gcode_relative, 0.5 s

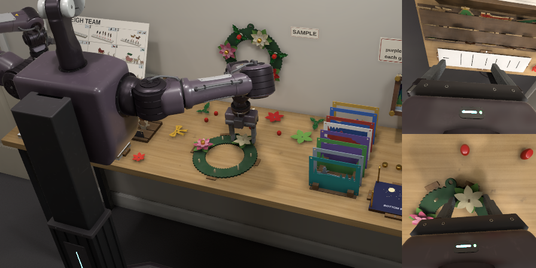R 470 -319 27, 0 0 -100, 6 -100 0, 68. L 373 423 209, 0 0 -100, 0 -100 0, 110. Base. Camera -967 -913 1242, 70 38 -60, 39 -91 -11

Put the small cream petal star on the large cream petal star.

T1 G91 G1 X12.2 Y3.7 Z27.9 A0.3 B-1.4 C-1.8 S54.9
